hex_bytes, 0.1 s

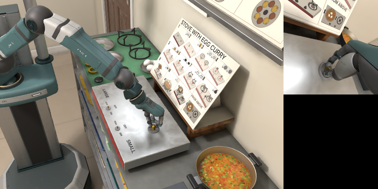R 50 803 792, 0 100 0, 94 0 -34, 0, tips 13 36 125, 20 56 125, 7 45 70. Base. Camera 887, 0 63 77, 100 0 0

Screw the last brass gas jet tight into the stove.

800800800800800800FF47FE80F7FA800800800800800800800800800
